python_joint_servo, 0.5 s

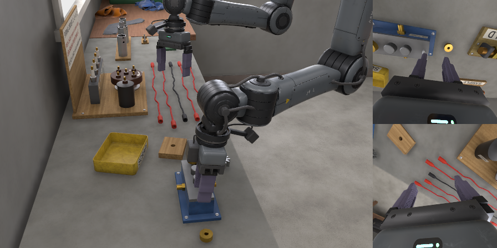R joints 10 -6 -25 95 25 -103 128, 459 -46 1030, 2 15 -99, 80 -60 -7, 94. L joints -4 -4 38 102 -23 -89 -7, 367 446 950, 11 5 -99, -14 99 4, 40. Torso joints 726. Base. Camera 385 1055 1465, 3 -87 -50, -100 -3 0
right.servo_j([0.174, -0.111, -0.434, 1.664, 0.438, -1.804, 2.239])
right.gripper.move(0.094)
left.servo_j([-0.062, -0.077, 0.661, 1.777, -0.409, -1.556, -0.116])
left.gripper.move(0.040)
torso.move(0.726)
base.move(0.000, 0.000, 0.000)

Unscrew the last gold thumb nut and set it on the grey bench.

left.servo_j([-0.081, -0.063, 0.601, 1.797, -0.808, -1.551, -0.613])
